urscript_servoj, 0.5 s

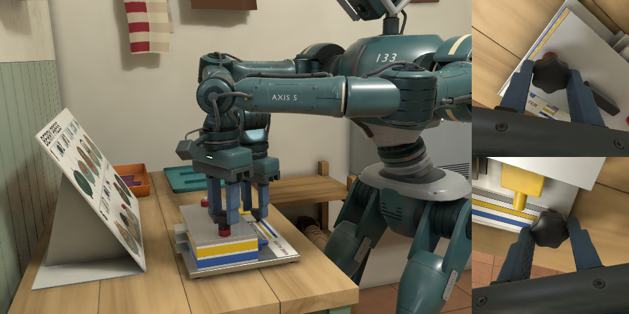R joints 96 18 -108 97 -85 73 -115, 432 -30 41, -1 1 -100, 19 -98 -1, 36. L joints 89 14 -86 56 87 -93 48, 590 97 107, -1 0 -100, 10 -99 0, 36. Torso joints 352. Base. Camera 977 726 381, -54 -81 -23, -83 56 -4
servoj([1.6776, 0.3199, -1.8840, 1.6884, -1.4852, 1.2742, -1.9997]) # right
rq_move(171) # right
servoj([1.5497, 0.2383, -1.4962, 0.9756, 1.5200, -1.6226, 0.8406]) # left
rq_move(171) # left
set_torso([0.352])
set_base([0.000, 0.000, 0.0000])

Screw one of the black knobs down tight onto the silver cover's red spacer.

servoj([1.6758, 0.3194, -1.8851, 1.6874, -1.4865, 1.2728, -1.9998]) # right
rq_move(254) # right
servoj([1.5580, 0.2497, -1.4992, 1.0120, 1.5035, -1.6172, 0.8728]) # left
rq_move(136) # left
set_base([0.000, 0.000, -0.0004])
